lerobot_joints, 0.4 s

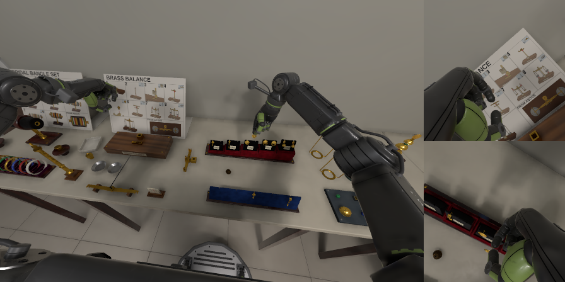R joints 76 23 -61 63 77 -100 44, 545 -123 131, -62 22 -76, 77 0 -63, 0, tips 17 35 107, 19 53 109, 6 44 71, -10 41 63, -22 40 57. L joints 19 80 2 109 78 -55 11, 503 412 270, 37 -7 -93, -91 17 -37, 6, tips 18 -32 106, 18 -63 108, 6 -43 74, -10 -40 66, -22 -40 59. Torso joints 444. Base. Camera 103 11 553, 68 7 -73, 11 -99 0
{"right_j1.pos": 76.2, "right_j2.pos": 22.9, "right_j3.pos": -61.4, "right_j4.pos": 63.1, "right_j5.pos": 76.7, "right_j6.pos": -99.5, "right_j7.pos": 43.9, "right_grip.pos": 0, "right_thumb_x.pos": 17.2, "right_thumb_y.pos": 35.1, "right_thumb_z.pos": 106.8, "right_index_x.pos": 18.7, "right_index_y.pos": 53.5, "right_index_z.pos": 108.8, "right_middle_x.pos": 6.5, "right_middle_y.pos": 43.9, "right_middle_z.pos": 71.0, "right_ring_x.pos": -10.3, "right_ring_y.pos": 40.8, "right_ring_z.pos": 63.3, "right_little_x.pos": -21.6, "right_little_y.pos": 39.6, "right_little_z.pos": 57.2, "left_j1.pos": 19.0, "left_j2.pos": 80.2, "left_j3.pos": 2.1, "left_j4.pos": 109.4, "left_j5.pos": 77.6, "left_j6.pos": -55.0, "left_j7.pos": 11.2, "left_grip.pos": 6, "left_thumb_x.pos": 17.5, "left_thumb_y.pos": -31.7, "left_thumb_z.pos": 106.2, "left_index_x.pos": 17.7, "left_index_y.pos": -62.5, "left_index_z.pos": 108.1, "left_middle_x.pos": 6.4, "left_middle_y.pos": -43.1, "left_middle_z.pos": 73.8, "left_ring_x.pos": -9.6, "left_ring_y.pos": -40.2, "left_ring_z.pos": 66.0, "left_little_x.pos": -21.7, "left_little_y.pos": -39.5, "left_little_z.pos": 59.3, "t1.pos": 444.4, "forward.pos": 0.0, "left.pos": 0.0, "turn_left.pos": 0.0}

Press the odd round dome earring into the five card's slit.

{"right_j1.pos": 75.7, "right_j2.pos": 21.1, "right_j3.pos": -62.2, "right_j4.pos": 57.2, "right_j5.pos": 75.0, "right_j6.pos": -97.4, "right_j7.pos": 39.8, "right_grip.pos": 0, "right_thumb_x.pos": 17.3, "right_thumb_y.pos": 36.9, "right_thumb_z.pos": 106.0, "right_index_x.pos": 18.7, "right_index_y.pos": 51.2, "right_index_z.pos": 107.4, "right_middle_x.pos": 6.4, "right_middle_y.pos": 43.9, "right_middle_z.pos": 71.4, "right_ring_x.pos": -10.0, "right_ring_y.pos": 40.5, "right_ring_z.pos": 63.6, "right_little_x.pos": -21.3, "right_little_y.pos": 39.6, "right_little_z.pos": 57.5, "left_j1.pos": 18.9, "left_j2.pos": 80.2, "left_j3.pos": 2.3, "left_j4.pos": 109.4, "left_j5.pos": 77.7, "left_j6.pos": -55.0, "left_j7.pos": 11.2, "left_grip.pos": 6, "left_thumb_x.pos": 17.5, "left_thumb_y.pos": -31.9, "left_thumb_z.pos": 106.2, "left_index_x.pos": 17.7, "left_index_y.pos": -62.3, "left_index_z.pos": 108.0, "left_middle_x.pos": 6.3, "left_middle_y.pos": -43.5, "left_middle_z.pos": 73.4, "left_ring_x.pos": -9.6, "left_ring_y.pos": -40.4, "left_ring_z.pos": 65.3, "left_little_x.pos": -20.7, "left_little_y.pos": -39.4, "left_little_z.pos": 58.5, "t1.pos": 444.4, "forward.pos": -0.1, "left.pos": 0.0, "turn_left.pos": 0.0}
